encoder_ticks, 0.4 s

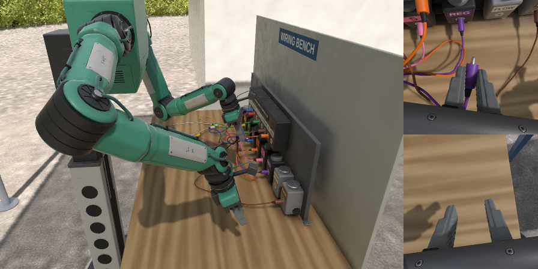R joints 18 81 -61 117 33 -41 59, 430 -454 174, 42 0 -91, 0 -100 0, 36. L joints 16 -5 -42 104 -2 -99 25, 509 -54 229, 36 -10 -93, -29 -96 -1, 14. Torso joints 904. Base. Camera 280 -1105 755, 6 90 -44, 100 -7 -2
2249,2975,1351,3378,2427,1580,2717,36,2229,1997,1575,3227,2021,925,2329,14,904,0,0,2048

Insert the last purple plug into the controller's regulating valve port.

2249,2974,1351,3378,2427,1579,2718,36,2278,1963,1589,3110,1945,970,2496,0,904,0,0,2048
